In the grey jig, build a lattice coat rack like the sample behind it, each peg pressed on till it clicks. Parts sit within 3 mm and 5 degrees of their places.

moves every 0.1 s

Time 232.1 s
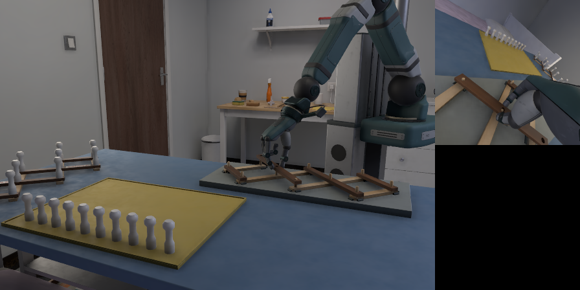C513 R537570510505599491405502469008t515530625i516561625m507544566e613451553

R500501498500499501500
R500501498
R501501499
R501502500
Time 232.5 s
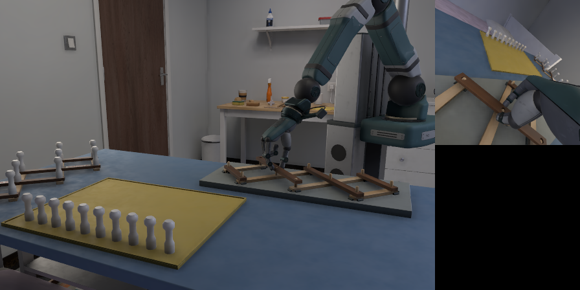C513 R537571509504600491405501468008t515530625i516561625m507544566e613452552

hold
hold
R500500500
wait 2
R500502500
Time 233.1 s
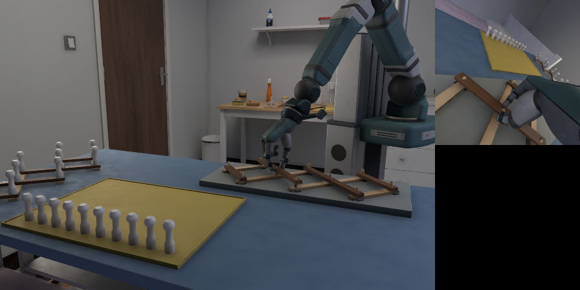C513 R537571509504600491405501468008t515530625i516561625m507544566e613452552

R500504500
R500505500
R501505500
R501506500
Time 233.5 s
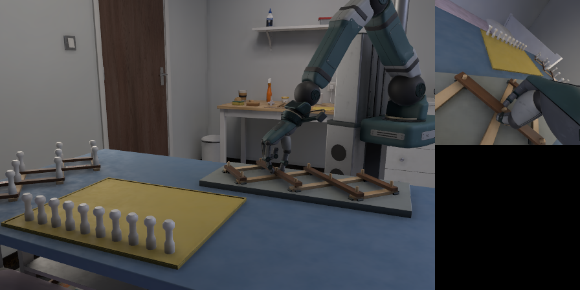C513 R537573509504600491405501468008t515530625i516561625m507544566e612453552

R501506501t501505499i501496500
Rt500502500i500499500
Rt500499500i500501500
R500501500t500496500i500503499
Rt500494500i500505500
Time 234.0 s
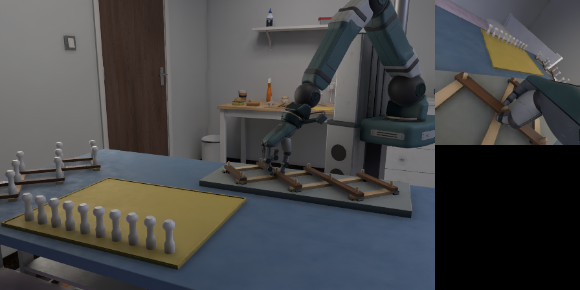C513 R537574510504600491405501468010t515529625i516563625m507544566e611453551

Rt500493500i500507500m500499503
Ri499505500m500498504
Rt499495500i499504500m500499504
R500499500m499501505
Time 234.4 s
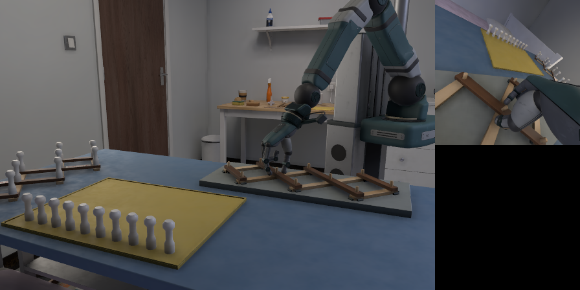C513 R537574510504600491405501468017t515524625i515569625m507543570e611453551

R500488500
R500475499t500501499m500500502
R504464495500498501500t500502500i500499500m500500501
R509459487500496502500t500502500
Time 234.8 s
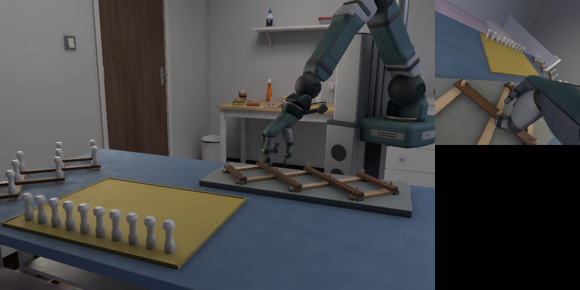C513 R538565509503600491406500467019t515523624i515570625m506543573e616449554

R518464475499492503500
R527473464498489505500t500501500
R534485457498487506500
R537493455498486506500
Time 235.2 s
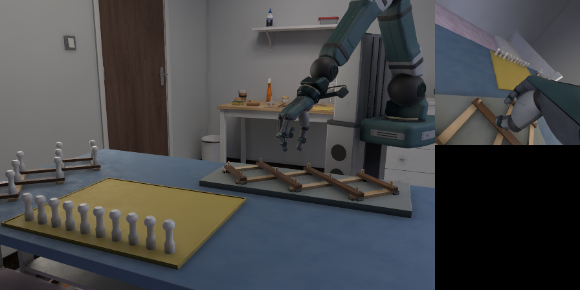C513 R547553496498599489412493454018t515524624i515570625m506543574e627444554

R540498456497486506500
R543500457497486506500
R545500460497486506500
R547501461496485506500
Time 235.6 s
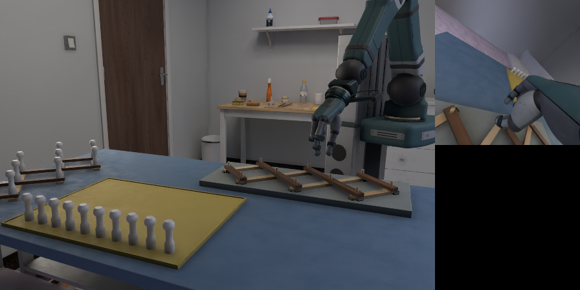C513 R564553479492598485424484437018t515524624i515570625m506543574e632443551

R549501463496485506500
R550501465496485505500
R552501469495486505500
R553501471495486505500
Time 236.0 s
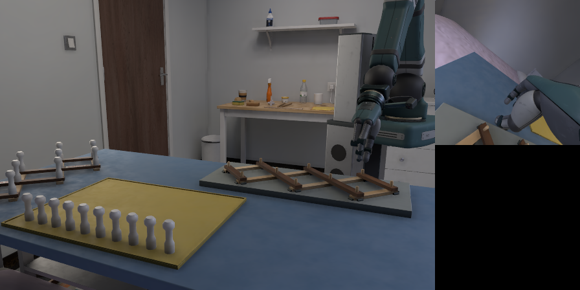C513 R584553465487596477441474424018t515524624i515570625m506543574e638443547

R554500473495486505500
R554500476495486505500
R549500481495487504500
R542501485496489503500
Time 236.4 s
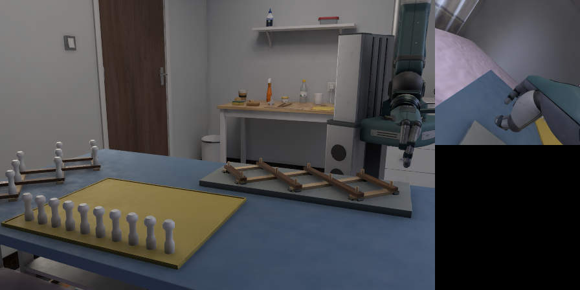C513 R604553455485594468459465416018t515524624i515570625m506543574e643443545

R532501489497492502500
R523500492498495501500
R513500496498497500500
R505500498499499500500
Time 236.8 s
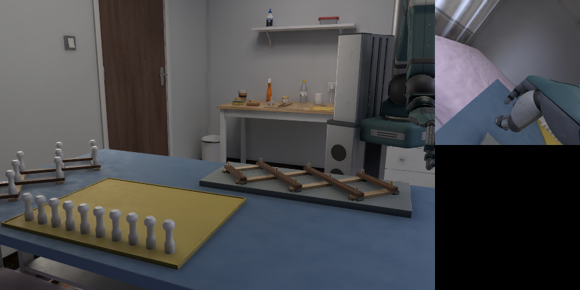C513 R614553452486592464467461414018t515524624i515570625m506543574e645443543

hold
hold
hold
Rt500497501i500505502m500500505
Rt500486502i502514502m499505523
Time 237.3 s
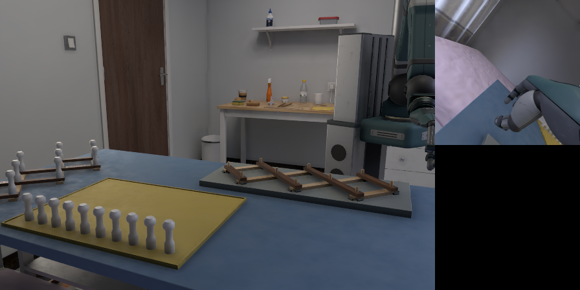C513 R614553451486592463467461414022t515522625i515574627m506543577e645443543

Rt500473501i505526501m498528544
Rt500470498i505528498m498552544
Rt500478496i506520496m501550525
Ri505510497m502536506
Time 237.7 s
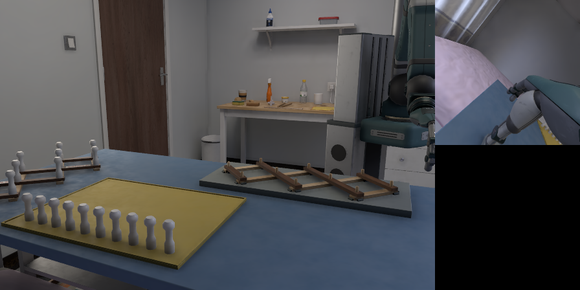C513 R614553451486592463467461414092t515491624i522601626m505594626e645443543

Rm502518500
hold
hold
Ri500503499 B499500501
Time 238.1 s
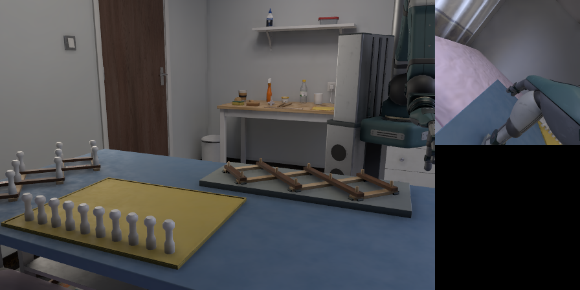C513 R614553451486592463467461414096t515488623i524603625m506606625e645443543

B495500503
R500500501 B487500508
B478500513
B469500518
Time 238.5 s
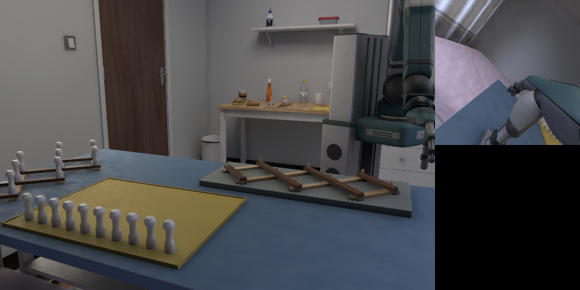C513 R613553455487592463470461413096t515488623i524604625m506606625e643443547

B462499523
R500500500 B455499528
R501500500 B449499531
B443498533
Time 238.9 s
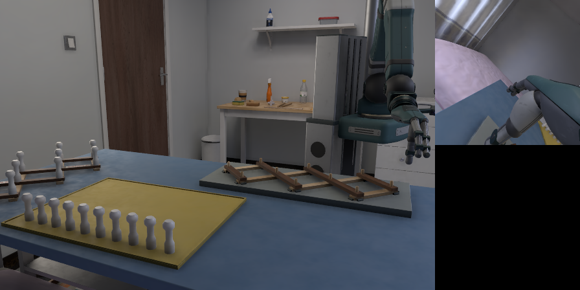C513 R611553467490592462477461411096t515488623i524605625m506606625e633443560

B437498538
B433498540
B430497542
B428497544
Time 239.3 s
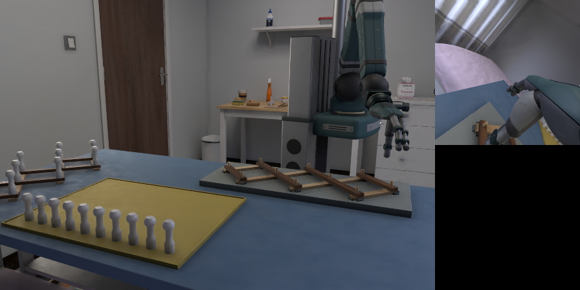C513 R606553484495592461488461409096t515488623i524605625m506606625e617443578

B427497543
B427497543
B428497544
B430497542
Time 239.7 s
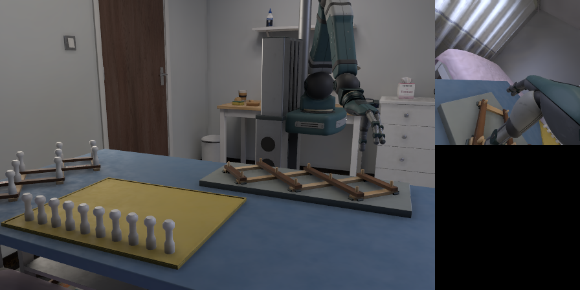C513 R597553502500592461500461408096t515488623i524605625m506606625e596443596

B433497540
B436497538
B441498534
B447498531
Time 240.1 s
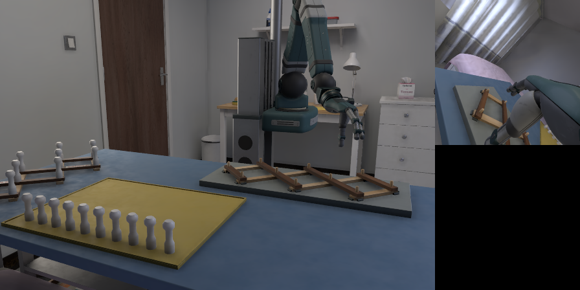C513 R588553516504592461510461409096t515488623i524605625m506606625e576443610

B453498528
B460499524
B468499518
R500500499 B476499514
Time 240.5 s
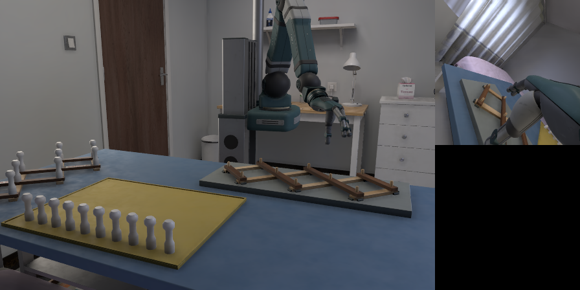C513 R583553523507592461516461409096t515488623i524605625m506606625e563443617

B484499510
B493499504
B499499499
B502499494
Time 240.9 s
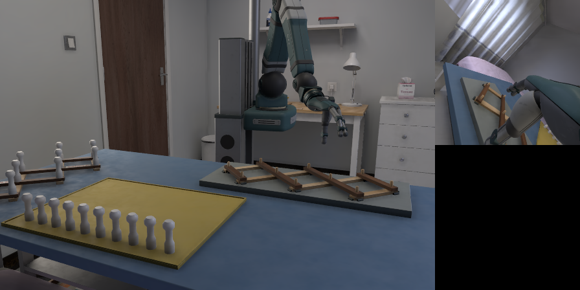C513 R581553524507592461517461410096t515488623i524605625m506606625e559443619

B502499487
B503499480
R499500500 B504499472
B506499465
